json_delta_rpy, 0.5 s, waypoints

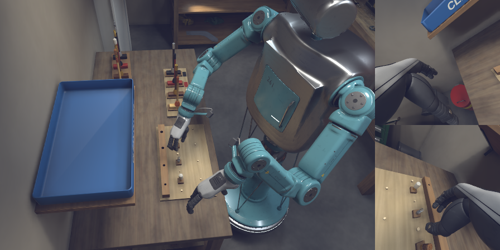R 476 -90 112, -1 0 -100, 89 46 -1, 36, tips 15 21 124, 23 72 125, 7 72 125. L 537 247 292, 0 0 -100, -100 0 0, 96, tips 15 12 123, 21 -106 124, 4 -106 125. Base. Camera 782 552 1104, -30 -56 -77, -90 43 4

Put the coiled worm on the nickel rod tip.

{"right": {"position": {"x": 12.8, "y": 27.2, "z": -35.0}, "rotation": {"roll": 0.2, "pitch": -0.4, "yaw": 3.2}, "grip": 0.38, "thumb": {"thumb_x": 0.1, "thumb_y": -0.6, "thumb_z": 0.0}, "index": {"index_x": -0.1, "index_y": -0.2, "index_z": 0.0}, "middle": {"middle_x": 0.0, "middle_y": -0.1, "middle_z": -0.1}}, "left": {"position": {"x": -0.1, "y": 0.1, "z": 0.6}, "rotation": {"roll": -0.2, "pitch": -0.1, "yaw": 0.0}}, "base": {"forward": 0.7, "left": 0.6, "turn_left": 0.0}}
